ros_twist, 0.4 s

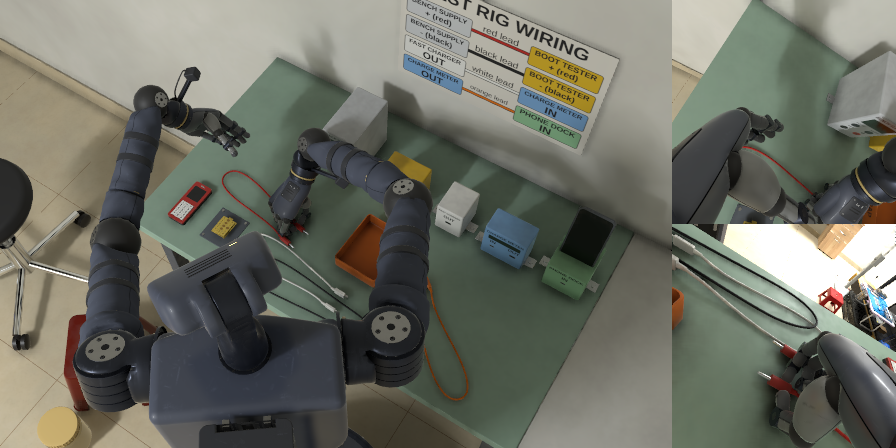R 529 -69 -5, -5 -5 -100, -68 74 0, 2, tips 17 34 106, 18 58 107, 6 43 74, -10 40 66, -22 39 59. L 668 43 152, -50 -69 -52, -80 14 58, 96, tips 15 12 123, 21 -106 124, 4 -106 125, -13 -107 122, -28 -104 102. Base. Camera -406 -136 1569, 51 -1 -86, -8 -100 -3

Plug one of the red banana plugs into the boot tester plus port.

right_twist: {linear: {x: -0.001, y: -0.005, z: 0.059}, angular: {x: -0.02, y: -0.02, z: 0.07}}
right_gripper: {position: 0.000}
right_thumb: {thumb_x: 0.005, thumb_y: 0.044, thumb_z: -0.026}
right_index: {index_x: 0.008, index_y: -0.038, index_z: -0.026}
right_middle: {middle_x: 0.000, middle_y: 0.000, middle_z: -0.011}
right_ring: {ring_x: 0.000, ring_y: 0.000, ring_z: -0.012}
right_little: {little_x: 0.000, little_y: 0.000, little_z: -0.006}
left_twist: {linear: {x: 0.000, y: 0.000, z: 0.000}, angular: {x: 0.00, y: 0.00, z: 0.00}}
left_gripper: {position: 0.096}
left_thumb: {thumb_x: 0.000, thumb_y: 0.000, thumb_z: 0.000}
left_index: {index_x: 0.000, index_y: 0.000, index_z: 0.000}
left_middle: {middle_x: 0.000, middle_y: 0.000, middle_z: 0.000}
left_ring: {ring_x: 0.000, ring_y: 0.000, ring_z: 0.000}
left_little: {little_x: 0.000, little_y: 0.000, little_z: 0.000}
cmd_vel: {linear: {x: 0.000, y: 0.000}, angular: {z: 0.000}}
